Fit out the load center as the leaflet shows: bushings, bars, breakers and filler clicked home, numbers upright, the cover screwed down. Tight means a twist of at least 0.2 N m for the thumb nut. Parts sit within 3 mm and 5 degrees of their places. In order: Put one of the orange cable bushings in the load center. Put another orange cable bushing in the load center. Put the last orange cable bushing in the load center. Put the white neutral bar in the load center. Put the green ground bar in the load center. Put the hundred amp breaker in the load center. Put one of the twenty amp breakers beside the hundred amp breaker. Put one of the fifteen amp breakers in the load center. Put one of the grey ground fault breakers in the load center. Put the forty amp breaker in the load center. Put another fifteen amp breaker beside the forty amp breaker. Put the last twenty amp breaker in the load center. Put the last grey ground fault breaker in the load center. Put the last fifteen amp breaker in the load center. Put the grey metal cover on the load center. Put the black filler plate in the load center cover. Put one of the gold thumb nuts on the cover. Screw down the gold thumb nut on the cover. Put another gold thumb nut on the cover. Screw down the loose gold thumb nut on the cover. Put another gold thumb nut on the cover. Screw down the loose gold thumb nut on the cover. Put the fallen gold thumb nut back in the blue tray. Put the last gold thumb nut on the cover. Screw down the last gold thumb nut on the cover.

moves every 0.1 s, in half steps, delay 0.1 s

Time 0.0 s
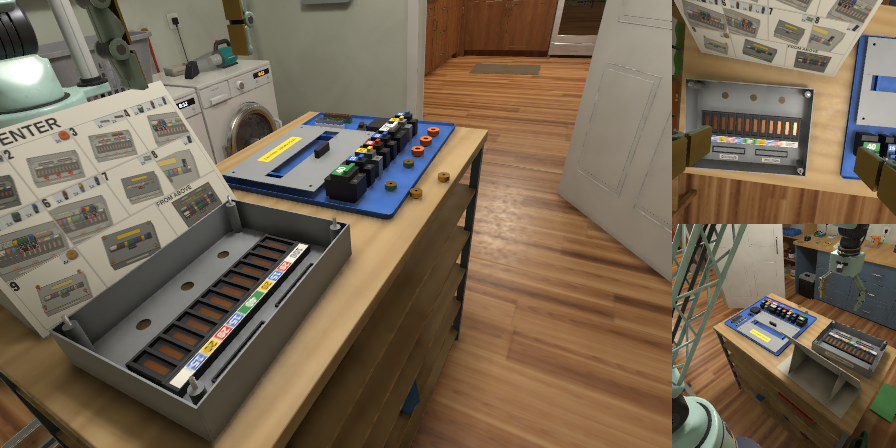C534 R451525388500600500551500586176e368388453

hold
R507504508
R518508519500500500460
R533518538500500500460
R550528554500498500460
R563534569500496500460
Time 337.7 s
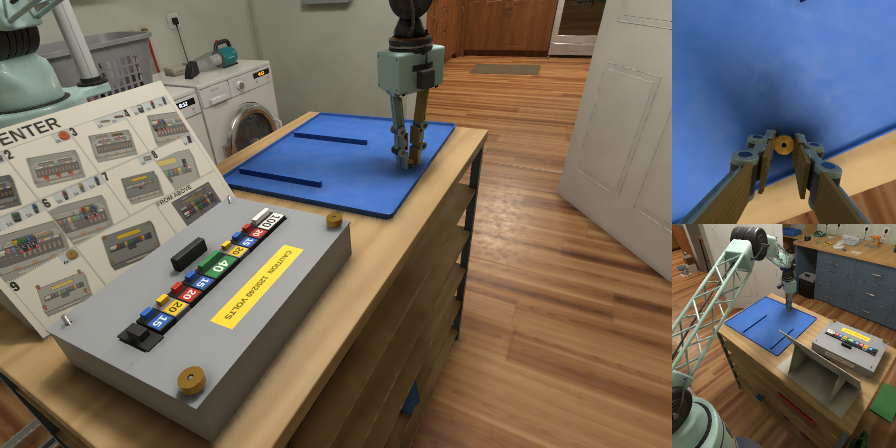C534 R536598468500600500587500549025e436453488

R455442455502464501500
R436450435502454501500
R425462423501450503500
R421476419501450503500
R419478418500450504500
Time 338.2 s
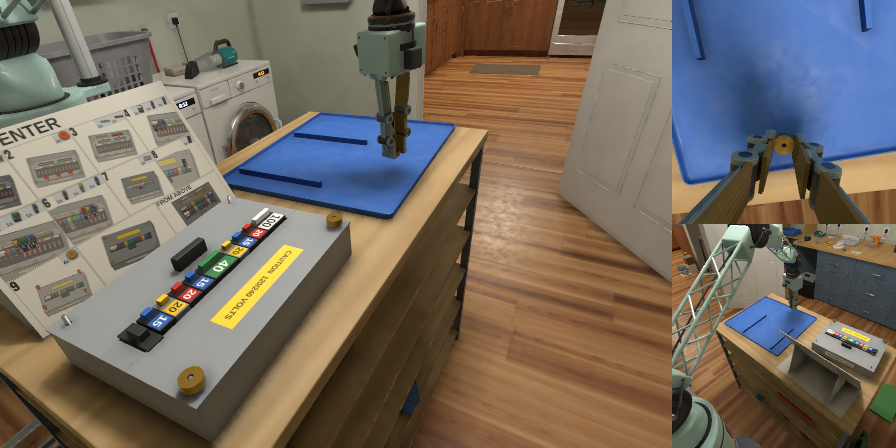C534 R524586456502600500568499574025e427437481

R417482417500450504500
R419482418498450504500
R420484416498450504500
R420482416498450504500
R419484418498450504500
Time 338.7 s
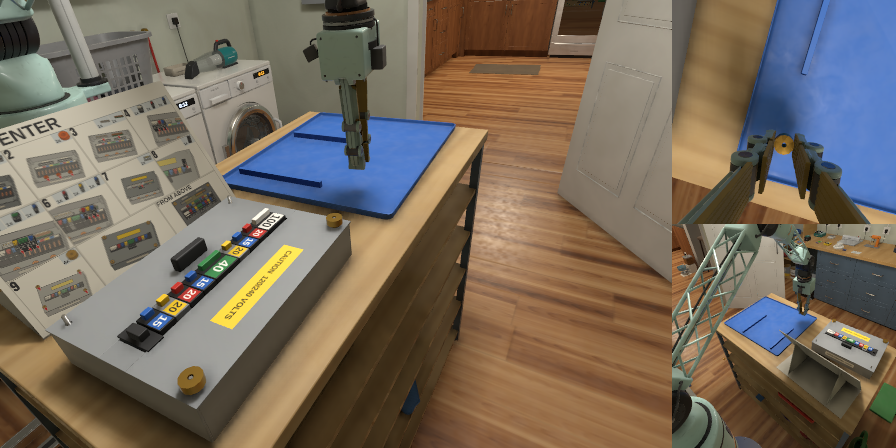C534 R503581435502600500528499596025e415424468

R419482418498450504500
R419482418499450502500
R419484418499450502500
R419484418498450504500
R419482418498450504500
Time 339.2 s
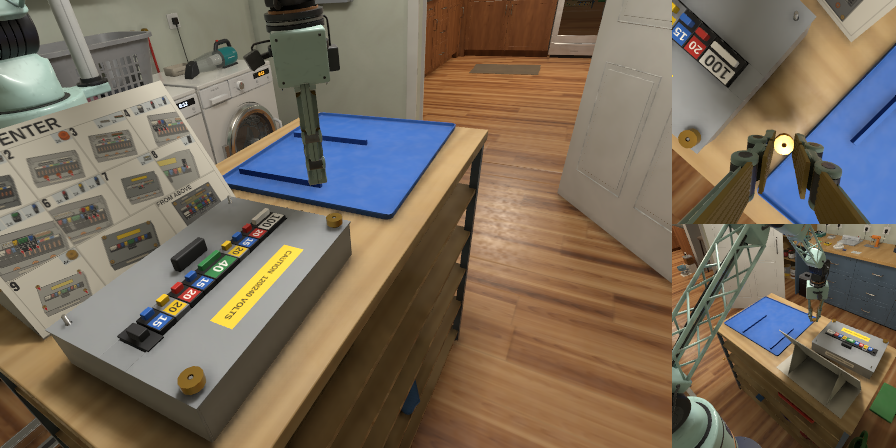C534 R482577415502600501483500599025e402415456

R419482418498450504500
R420484416499448502500
R419484418499450502500
R419484418499450502500
R421484419498450504500
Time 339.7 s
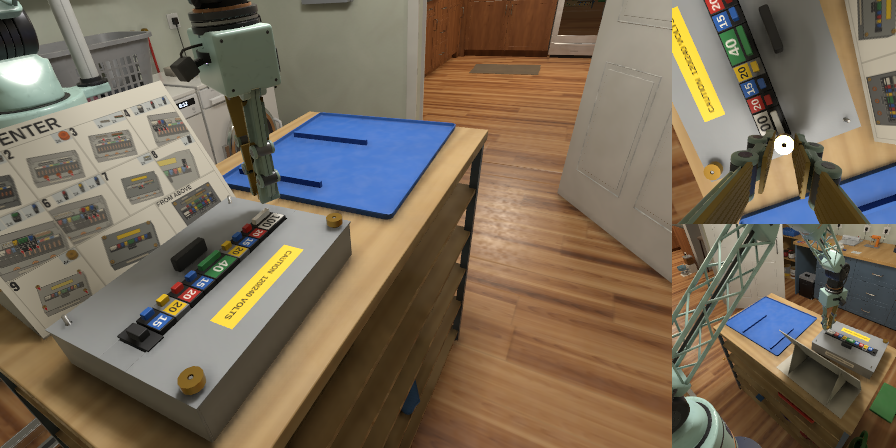C534 R462573394502600501441500581025e389409444

R421482419498450504500
R421482419499450502500
R419482418497450501500
R419484418497450501500
R419484418499450502500
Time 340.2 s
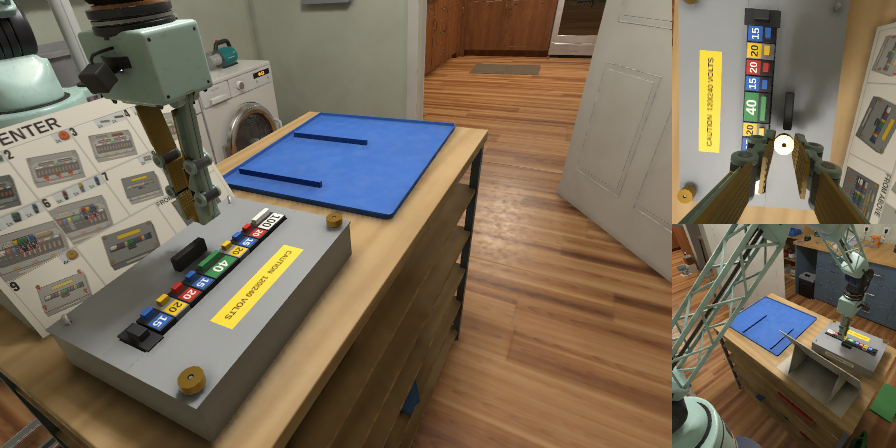C534 R441568373501600501412500547025e376406433

R419484418499450502500
R419484418499450502500
R421488419496450503500
R422492422496452503500
R429502430497456501500
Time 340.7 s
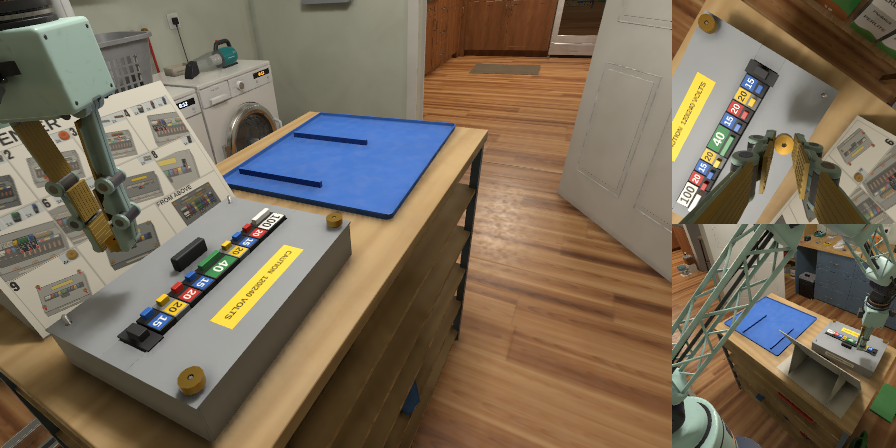C534 R420564352501600502400501503024e363405422

R440510439497462501500
R459524456497470501500
R473532472496478503500
R488532488496488503500
R497524496
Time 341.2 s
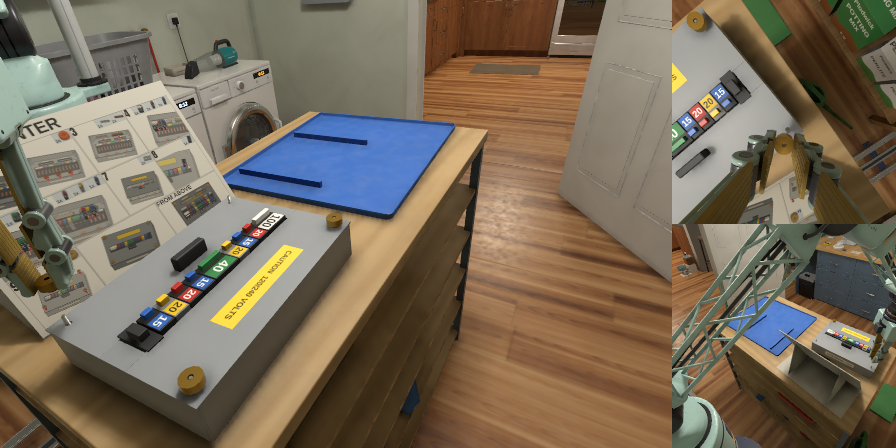C534 R406568339500600501404501472024e356408413

hold
R501504503500500500500
hold
hold
R501508498
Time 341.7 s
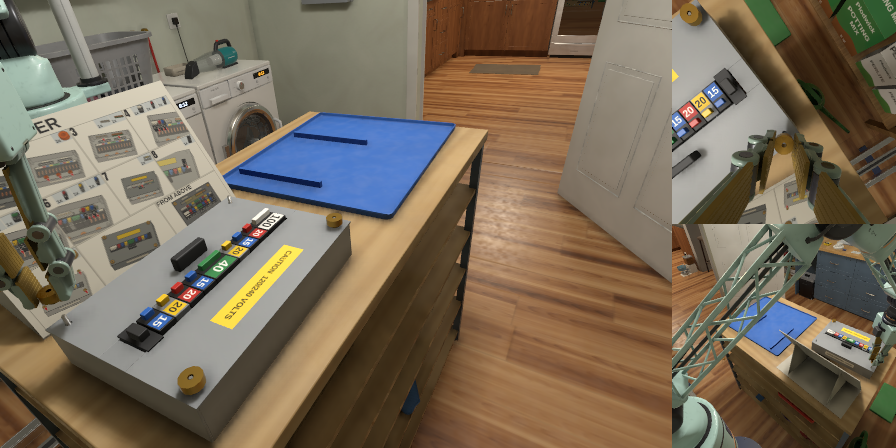C534 R406571338500600500405500470024e357410413

R499514497501500498500
R499524497
R500526500
R500524500
R500520500
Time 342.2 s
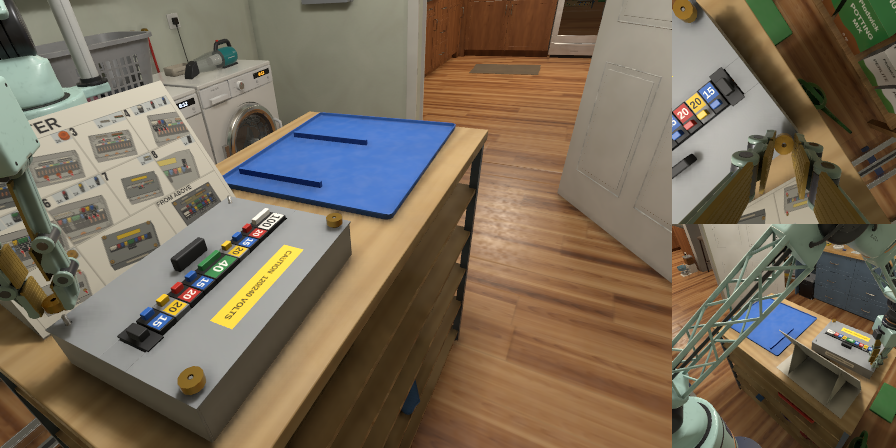C534 R406575338500600501405501470024e357412410

R500516500
R500516500
R500516500
R500512500
hold
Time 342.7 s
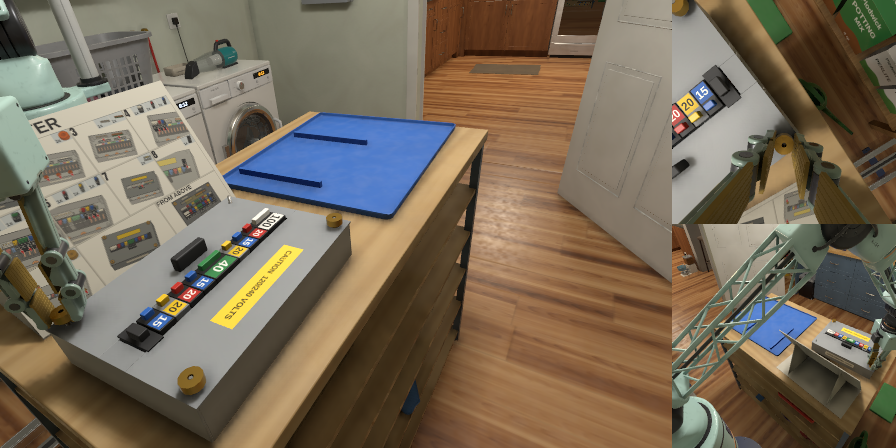C534 R406580338500600501405501470024e358414409

hold
hold
R501506498500506500500
R501506498500534500500
R501506498500564500500
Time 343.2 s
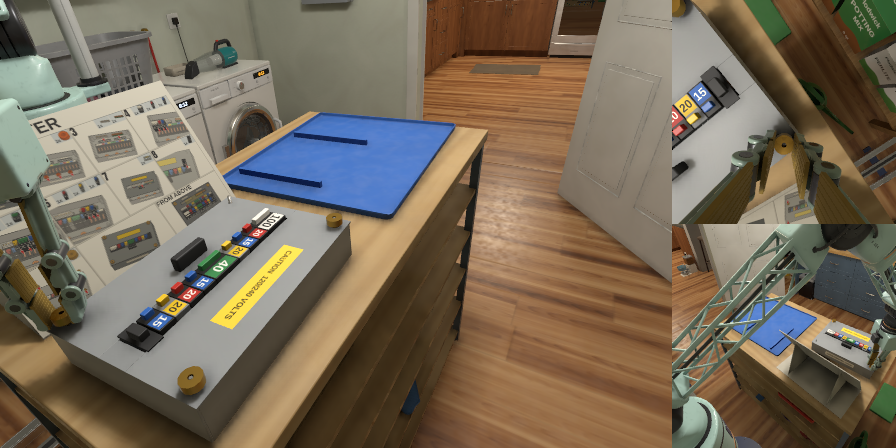C534 R406580338500600501404500473024e358415409

R501506498500582500500
R501506498500586500500
R500506500500586500500
R500506500500586500500
R500506500500588500500
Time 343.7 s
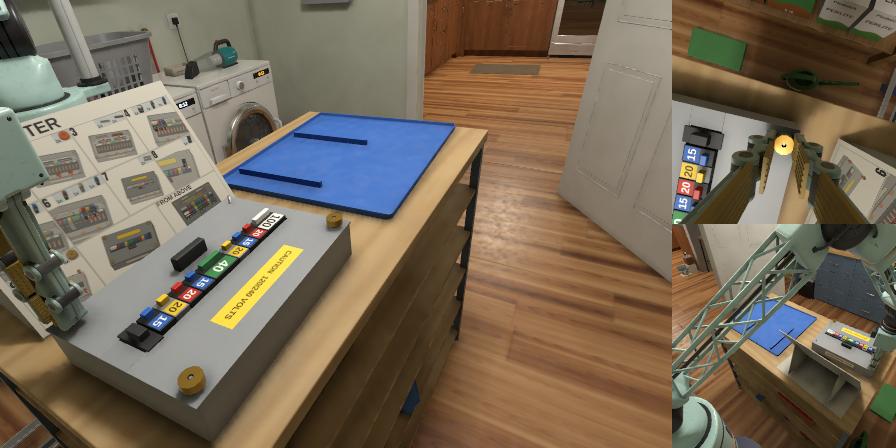C534 R406580338501600500410500544024e358414409

R500506500502588501500
R500506500502586501500
R500506500502586501500
R500506500500586500500
R500506500502586501500
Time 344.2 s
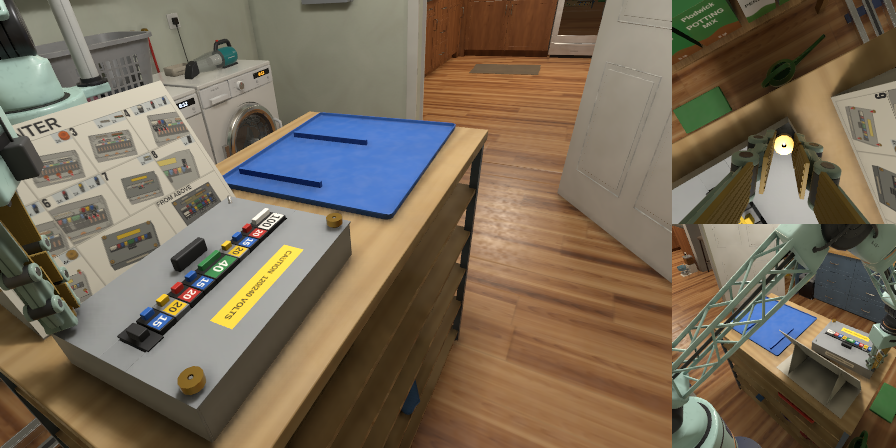C534 R406580338501600501466500594024e358415409

R500506500502586501500
R500506500502586501500
R500506500502586501500
R500506500502586501500
R500506500502586501500
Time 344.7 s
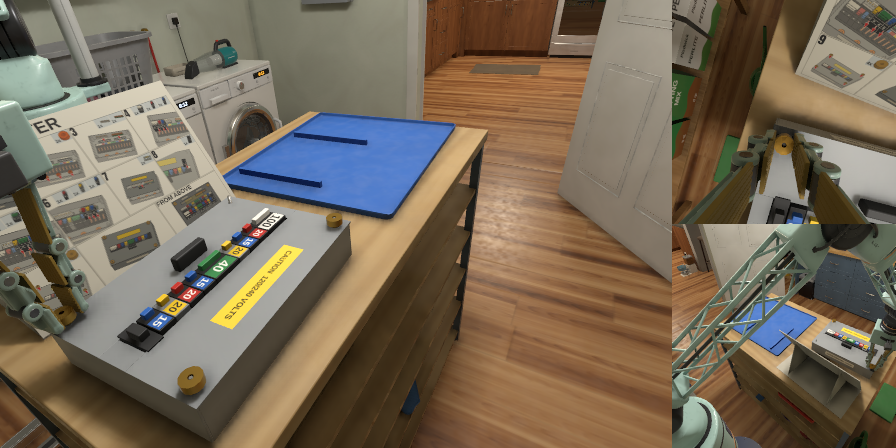C534 R406580338501600500541499591024e358414409

R500506500502586501500
R500506500502588501500
R500506500502586501500
R500506500502586501500
R500506500502586501500
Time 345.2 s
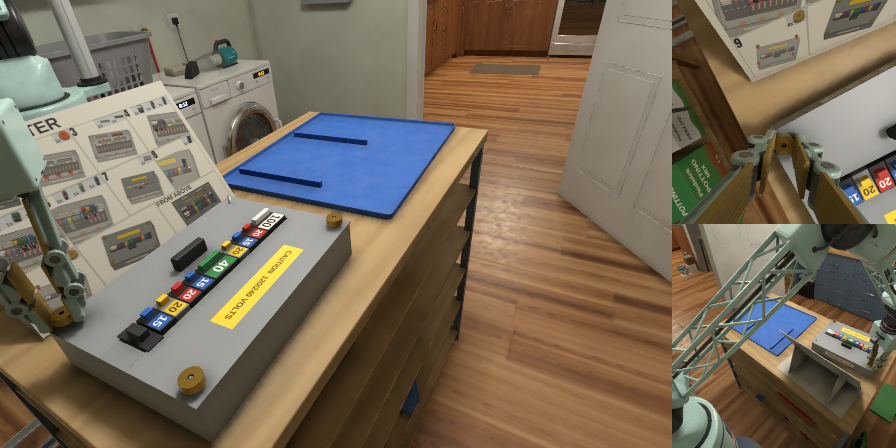C534 R406580338501600500593499538024e358414409

R500506500502586501500
R500506500502588501500
R500506500502588501500
R500506500500586500500
R500506500500586500500
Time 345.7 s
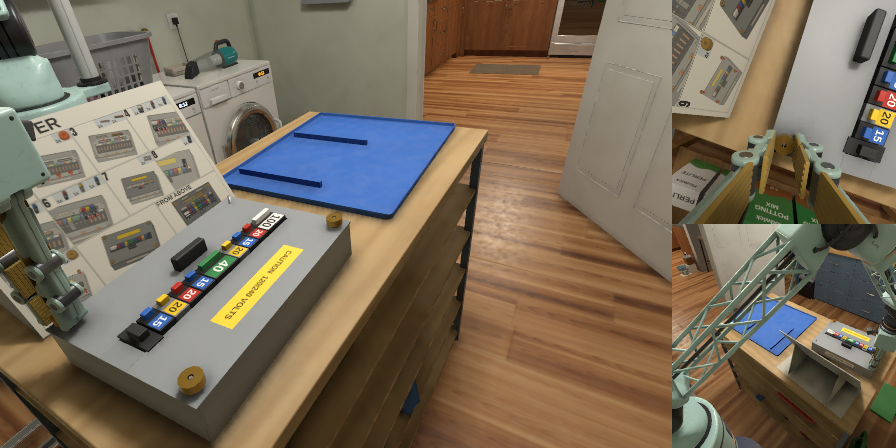C534 R406580338500600501593500462024e358415409

R502506501502586501500
R502506501502586501500
R502506501500586500500
R500506500500586500500
R500506500502586501500
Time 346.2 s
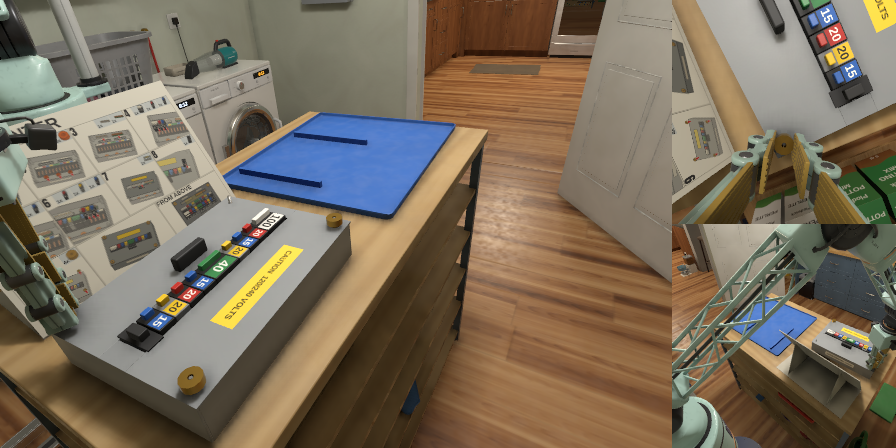C534 R405581338501600500541500409024e358415409

R500506500502588501500
R502506501502588501500
R502506501502586501500
R502506501502586501500
R500506500502586501500
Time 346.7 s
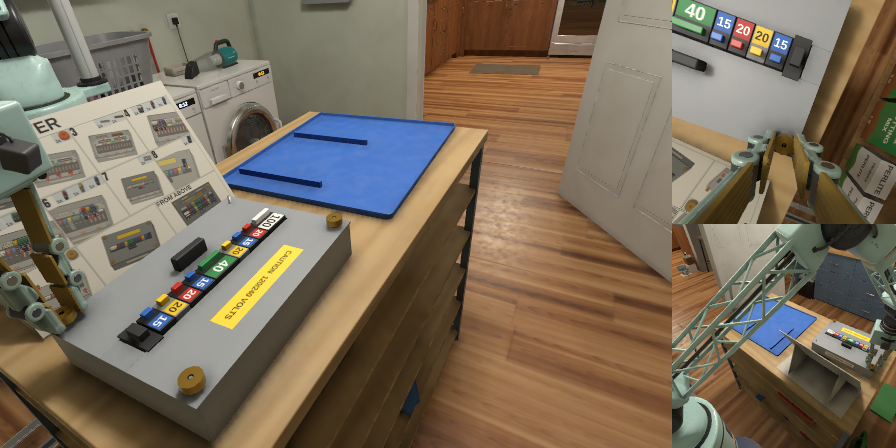C534 R405581338500600500466500406024e358415409

R501506498502576501500
R501506498502546501500
hold
hold
R500500500
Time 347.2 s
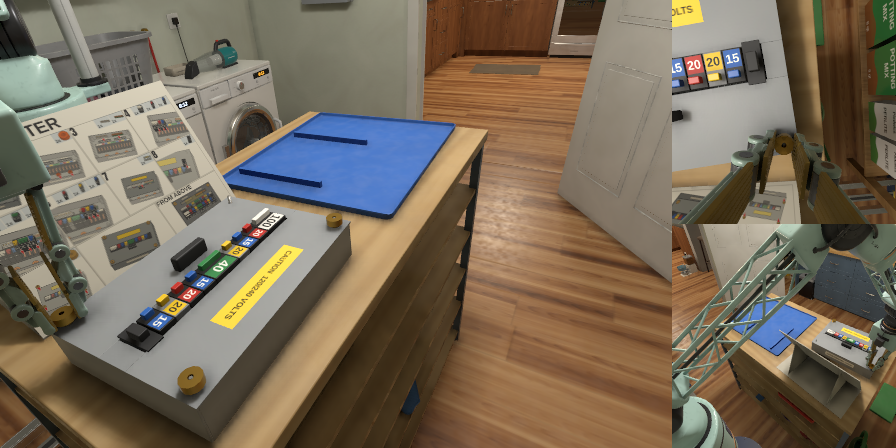C534 R406581338500600501430501429024e359415409

hold
hold
hold
hold
R500500500500500500511
hold
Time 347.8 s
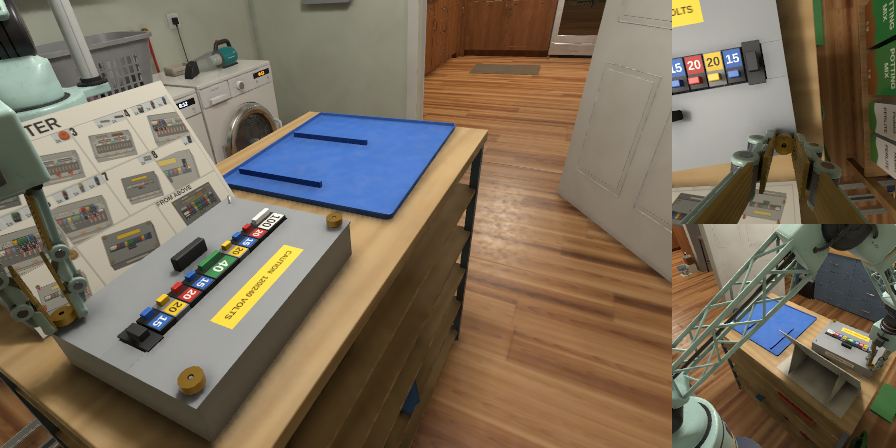C534 R406581338500600501430501429024e358415409

hold
hold
R500502500500484500500
R500504500501454498500
R501504498501430498500
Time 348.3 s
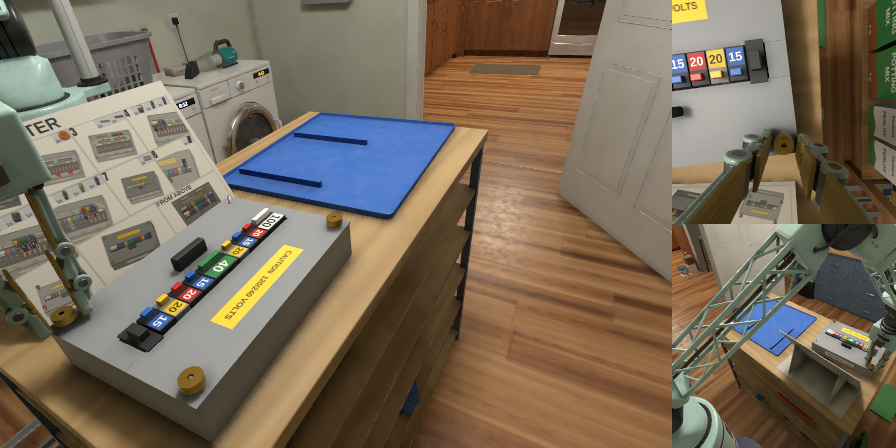C534 R406581338500600501436501423035e359415409

R501502498501420498500
R500502500498418499500
R500502500498418499500
R500500500500416500500
R500498500500416500500
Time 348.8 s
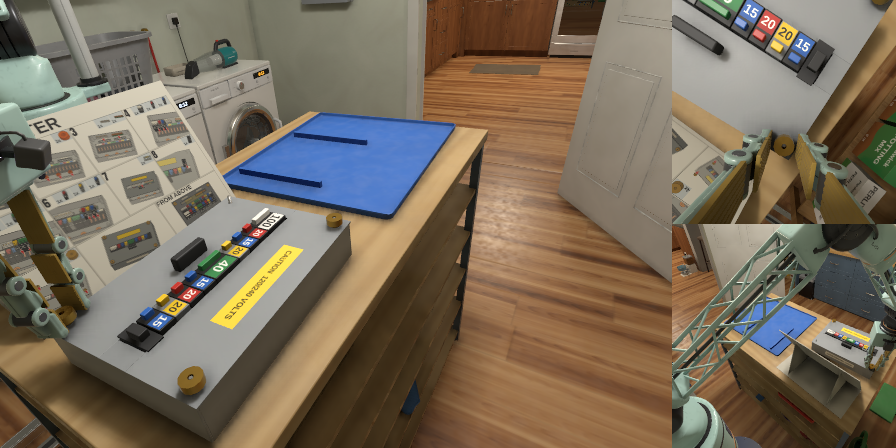C534 R406581338500600501502501400035e359415408

R500500500500416500500
R499500502501416498500
R500500500501416498500
R500500500500416500500
R500498500498416499500
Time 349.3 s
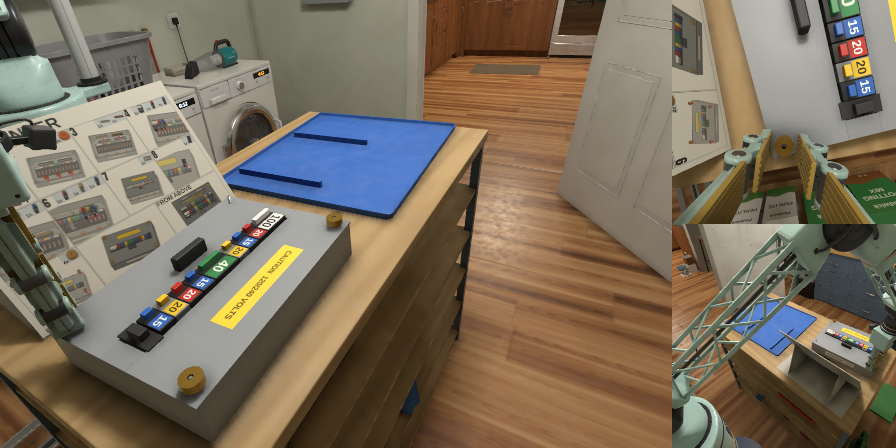C534 R406581338500600501570501429035e359415408

R500502500498416499500
R498500499501418498500
R500500500500418500500
R501500498500416500500
R500500500500416500500
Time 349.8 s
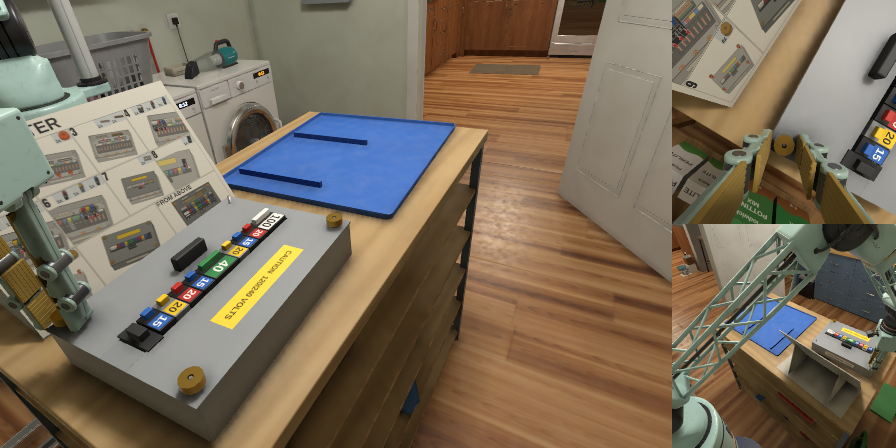C534 R406581338500600501600500496035e358415408

R500500500500416500500
R500500500501416498500
R500500500499416497500
R500500500498418499500
R499500502500418500500
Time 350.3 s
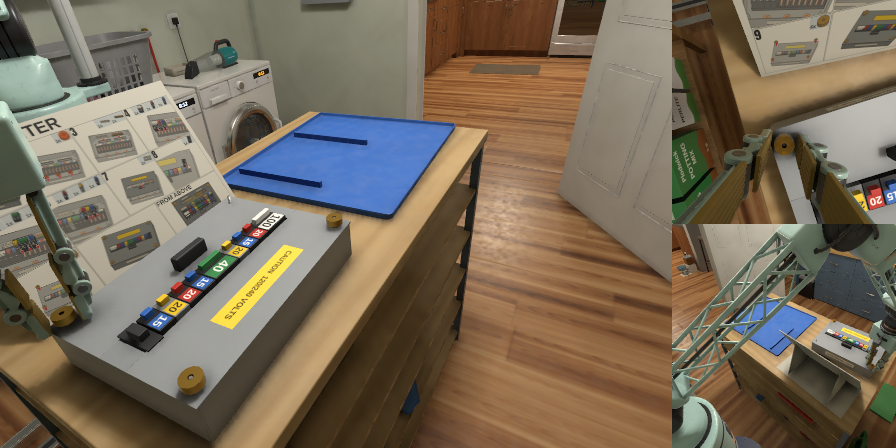C534 R405581338501600501575499566035e358415408

R500500500500416500500
R499500497500416500500
R500500500500416500500
R502500501500416500500
R500500500499416497500
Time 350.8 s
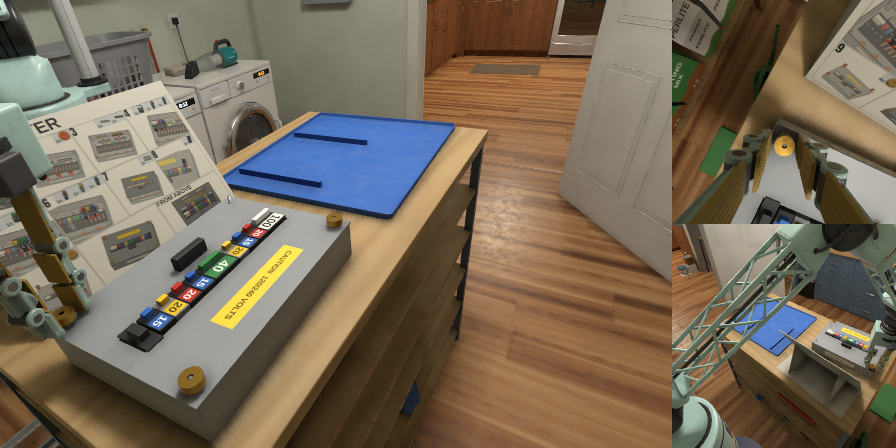C534 R406581338500600501509499600035e359415408

R500500500499416497500
R498500499500416500500
R500500500500418500500
R502500501500418500500
R499498502499416497500
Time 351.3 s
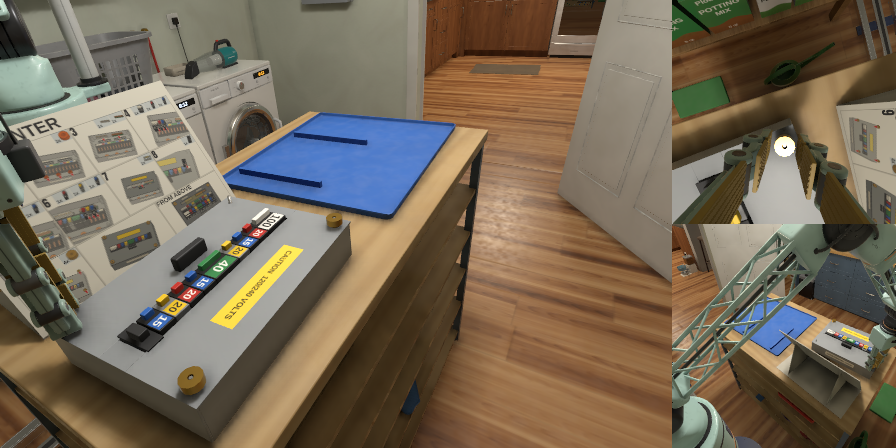C534 R406581338500600501439499579035e359415408

R500500500499416497500
R498502499500416500500
R500500500500416500500
R502500501500420500500
R500500500500448500500
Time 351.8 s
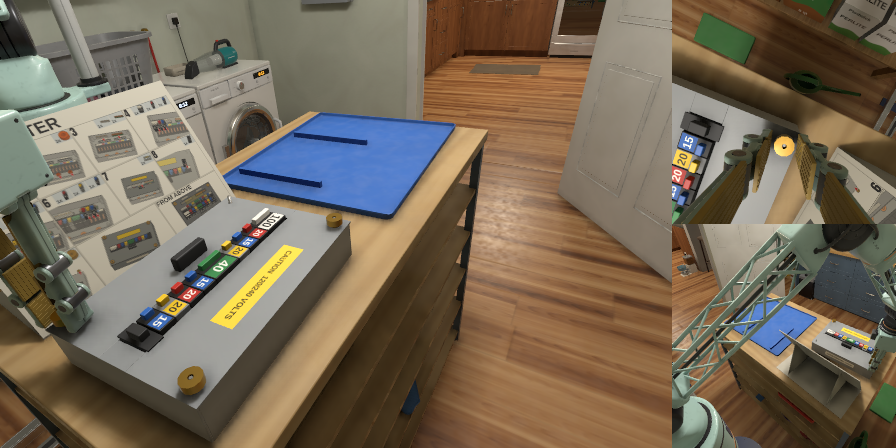C534 R406581338500600501401500515035e359415408

R500500500500478500500
hold
hold
R500500500500502500465
hold
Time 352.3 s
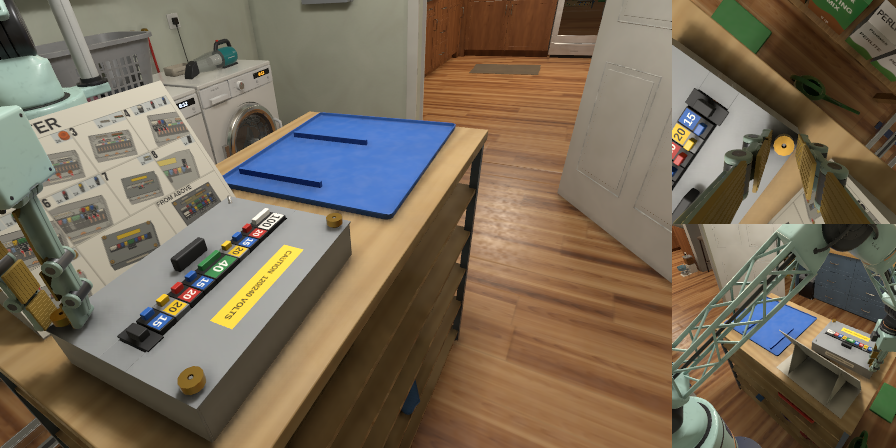C534 R406581338500600501400500499035e359415408

hold
hold
hold
hold
R500500500500504500500
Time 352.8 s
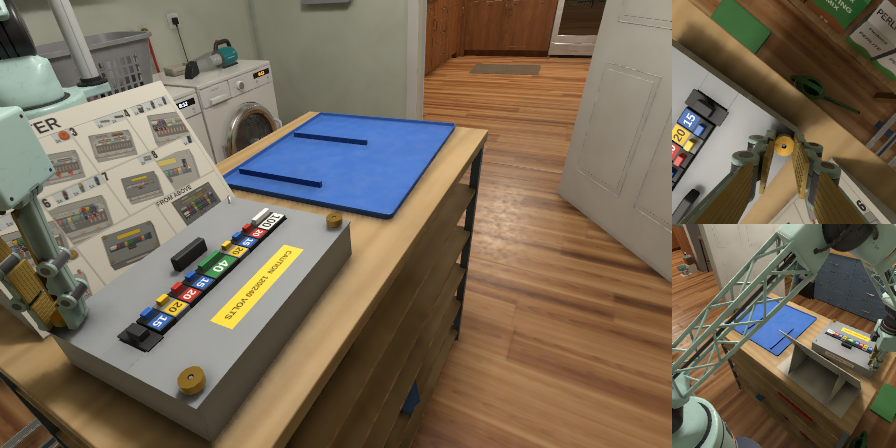C534 R406581338500600501400500499024e359415408

R500500500500530500500
R500500500500562500500
R500500500500580500500
R500500500500584500500
R500500500500584500500
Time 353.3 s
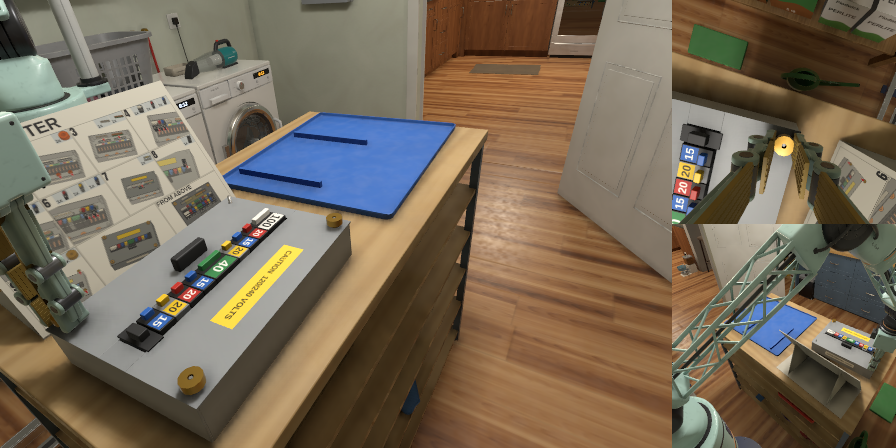C534 R406581338501600501409500542024e358415408

R500500500502584501500
R500500500502584501500
R500500500501584503500
R500500500501584503500
R500500500502582501500
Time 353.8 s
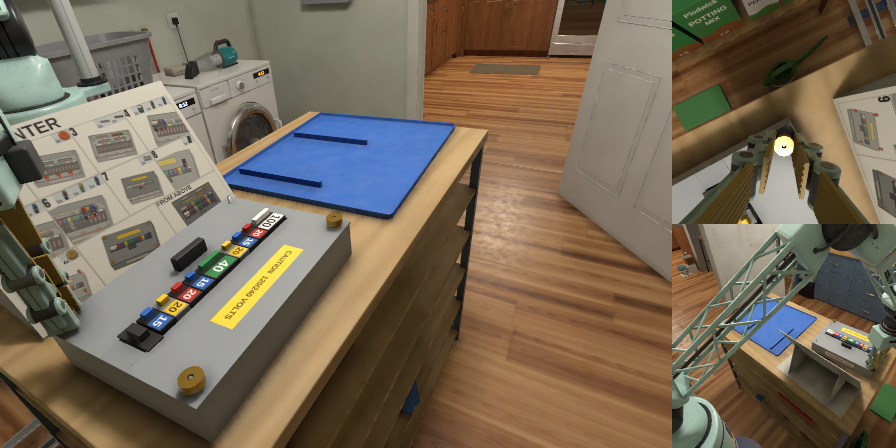C534 R406581338501600500463500593024e358415409

R500500500502584501500
R500500500502584501500
R500500500502584501500
R500500500502584501500
R500500500502584501500
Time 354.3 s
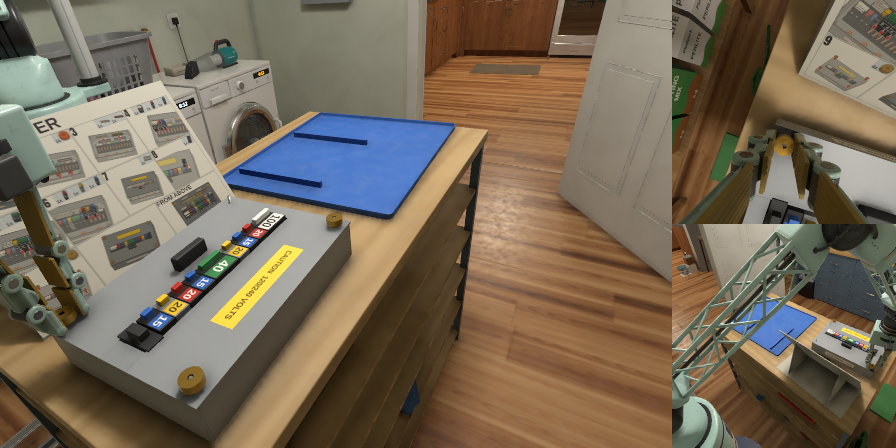C534 R406581338500600500536500593024e359415409

R500500500502584501500
R500500500502584501500
R500500500502584501500
R500500500502584501500
R500500500502584501500
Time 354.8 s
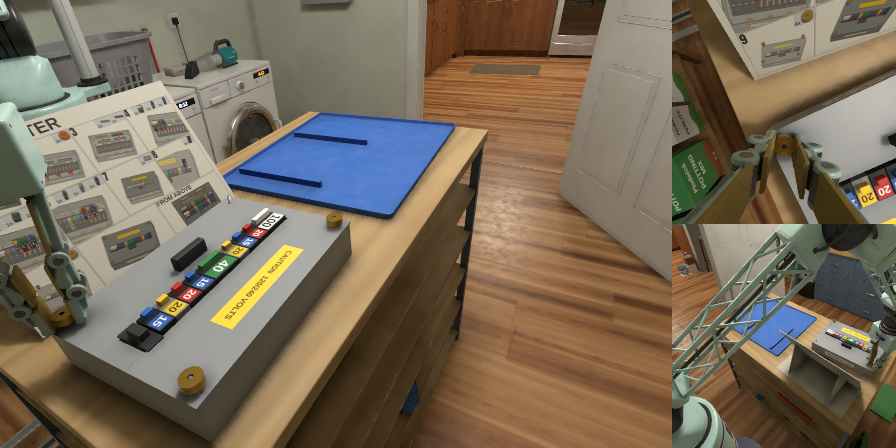C534 R406582338500600500590500543024e359415409

R500500500503584499500
R500500500500584500500
R500500500500584500500
R500500500502584501500
R500500500502584501500
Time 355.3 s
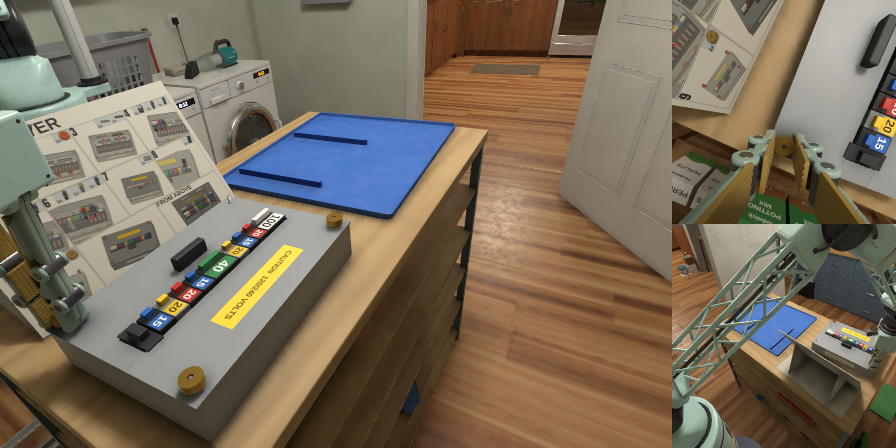C534 R406582338500600500595500469024e359415409

R500500500500584500500
R500500500500584500500
R500500500502582501500
R500500500500582500500
R500500500500584500500
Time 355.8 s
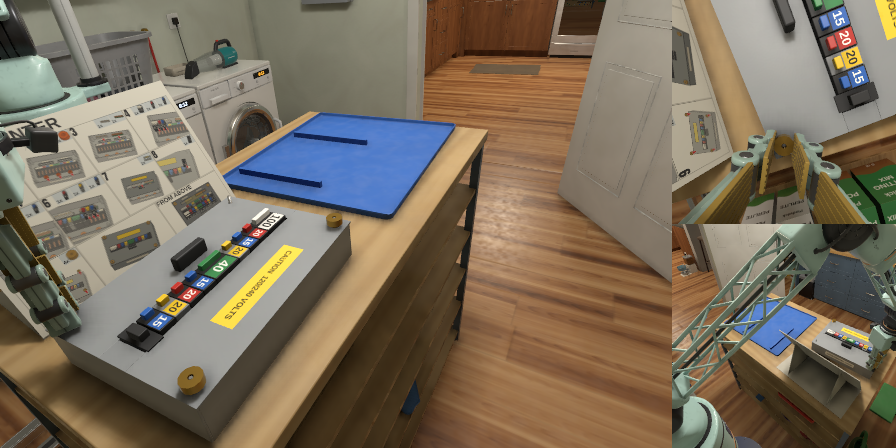C534 R405582338500600501549500413024e359415408

R500500500502584501500
R500500500502584501500
R500500500502584501500
R500500500502584501500
R500500500502584501500
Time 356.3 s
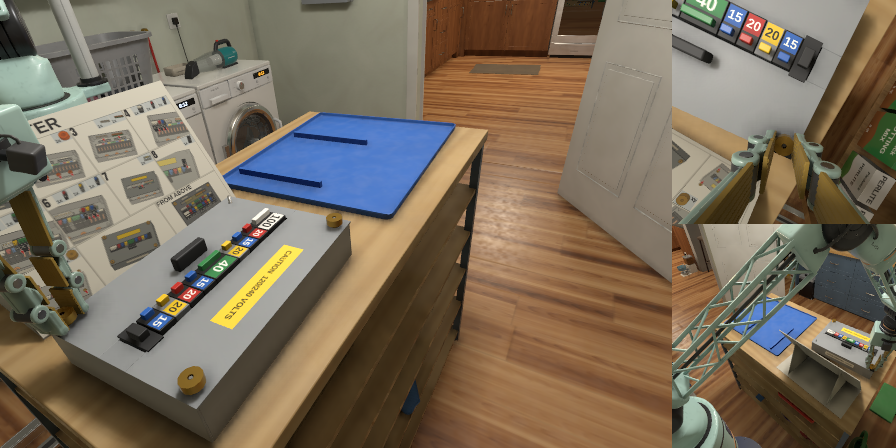C534 R405582338501600500475501403024e358415408

R501500498502584501500
R501500498502564501500
R501500498502532501500
hold
hold
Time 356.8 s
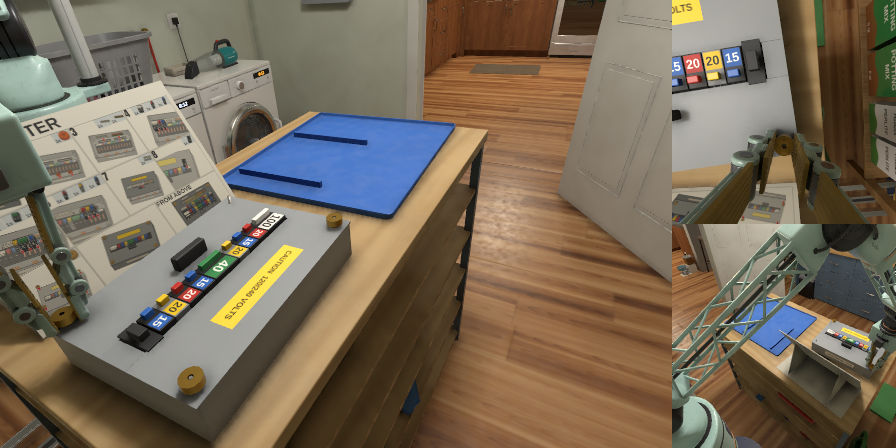C534 R406582338500600501430501428024e359415408

R501500498500500500511
hold
hold
hold
R499500502500494500500
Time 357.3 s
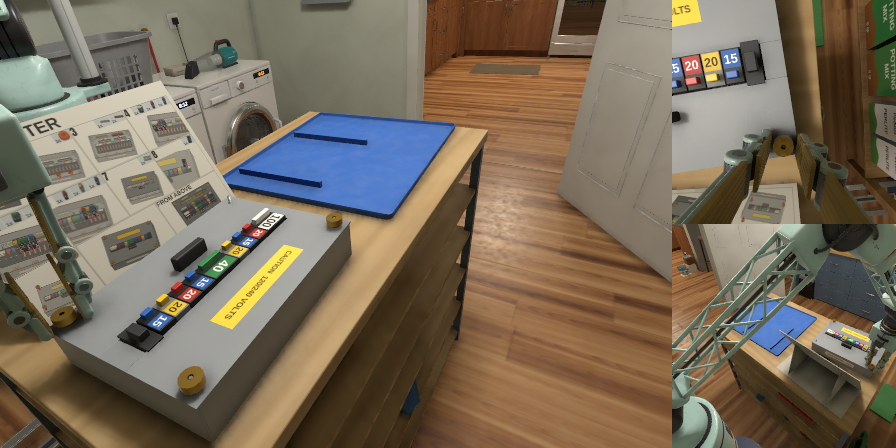C534 R406582337500600501430501429035e359415408

R499500502500466500500
R500500500500436500500
R500500500500418500500
R500500500501416498500
R500500500501416498500
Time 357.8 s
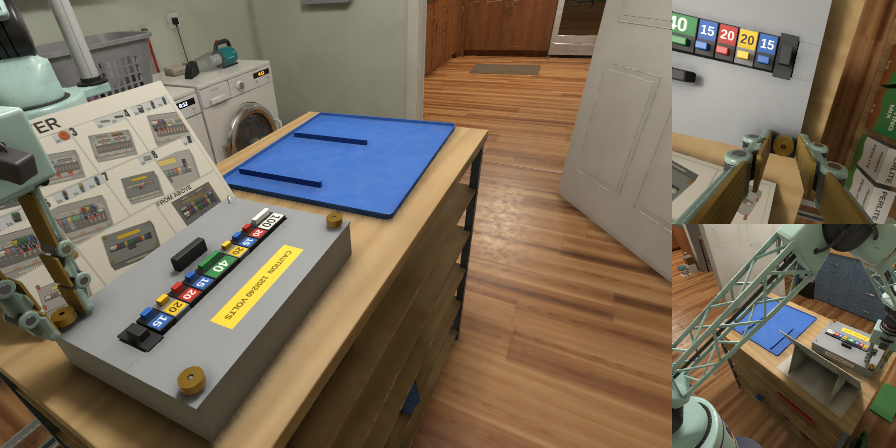C534 R406582338500600501469501405035e359415408

R500500500500416500500
R500500500500416500500
R500498500500416500500
R500498500499416497500
R500500500499416497500
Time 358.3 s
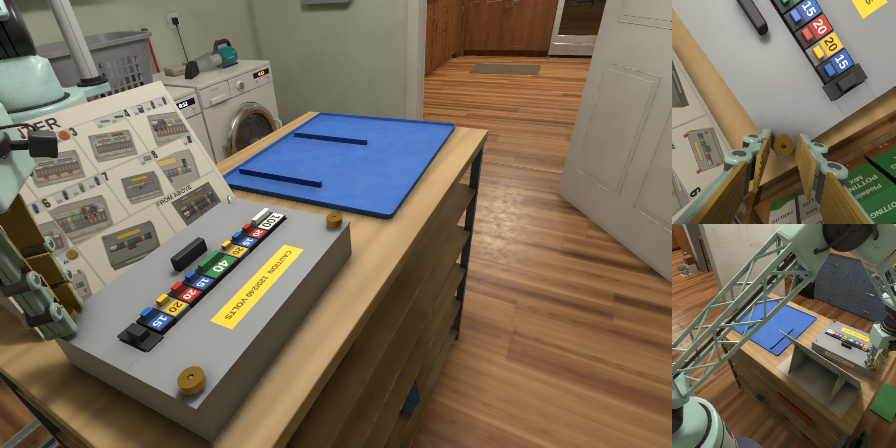C534 R406581338500600501542501409035e359415408

R500500500500416500500
R500500500500416500500
R500500500500418500500
R498500499500418500500
R500500500500416500500
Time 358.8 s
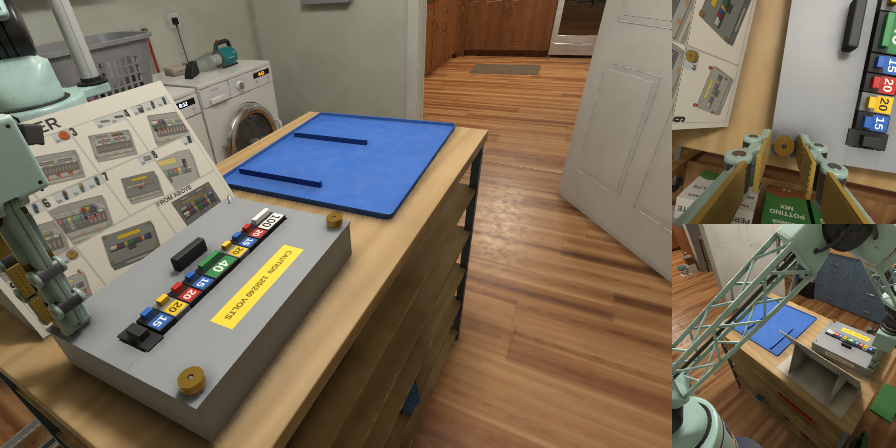C534 R405581338500600501593500463035e359415408

R502502501500416500500
R500498500499416497500
R500500500499416497500
R498500499500416500500
R500500500500416500500
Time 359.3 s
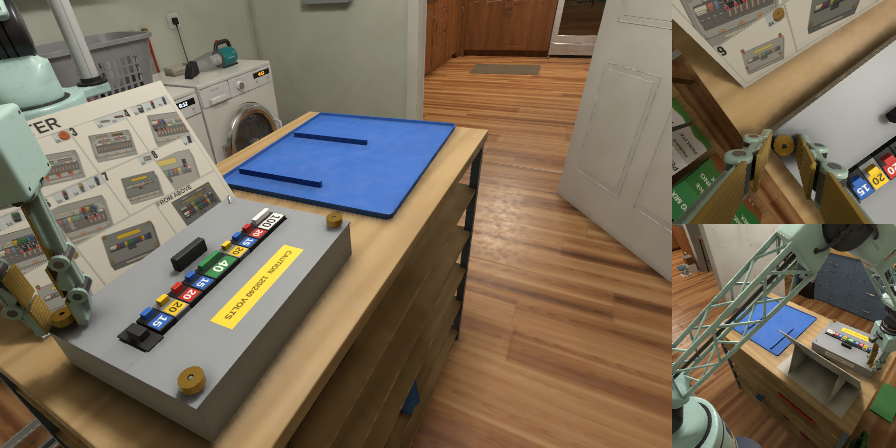C534 R405581338501600501593499537035e358415408

R500500500500418500500
R499500502500418500500
R500500500500416500500
R501500498500416500500
R500500500499416497500
